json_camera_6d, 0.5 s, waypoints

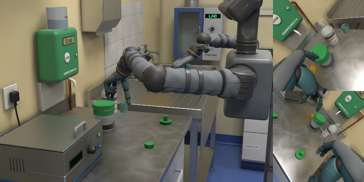R 197 -31 1668, 1 97 26, -99 3 -10, 64, tips 15 7 124, 24 86 125, 6 86 125, -10 40 66, -21 39 60. L -69 33 1490, 5 95 30, 68 19 -71, 96, tips 15 10 124, 24 -104 125, 6 -104 125, -10 -41 66, -21 -40 59. Camera 568, -1 -97 -26
{"right": {"position": [0.197, -0.031, 1.668], "rotation": [0.103, 0.255, -0.962, -0.995, 0.035, -0.098], "gripper": 0.064, "thumb": [0.015, 0.007, 0.124], "index": [0.024, 0.086, 0.125], "middle": [0.006, 0.086, 0.125], "ring": [-0.010, 0.040, 0.066], "little": [-0.021, 0.039, 0.060]}, "left": {"position": [-0.069, 0.033, 1.490], "rotation": [0.734, -0.238, 0.636, 0.677, 0.186, -0.712], "gripper": 0.096, "thumb": [0.015, 0.010, 0.124], "index": [0.024, -0.104, 0.125], "middle": [0.006, -0.104, 0.125], "ring": [-0.010, -0.041, 0.066], "little": [-0.021, -0.040, 0.059]}}

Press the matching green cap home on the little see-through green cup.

{"right": {"position": [0.139, 0.061, 1.655], "rotation": [0.282, 0.247, -0.927, -0.959, 0.083, -0.270], "gripper": 0.064, "thumb": [0.015, 0.007, 0.124], "index": [0.024, 0.086, 0.126], "middle": [0.006, 0.086, 0.125], "ring": [-0.010, 0.040, 0.067], "little": [-0.021, 0.039, 0.059]}, "left": {"position": [0.000, 0.075, 1.416], "rotation": [0.825, -0.270, 0.496, 0.554, 0.210, -0.806], "gripper": 0.096, "thumb": [0.015, 0.010, 0.124], "index": [0.024, -0.104, 0.125], "middle": [0.006, -0.105, 0.125], "ring": [-0.010, -0.041, 0.065], "little": [-0.021, -0.039, 0.060]}}
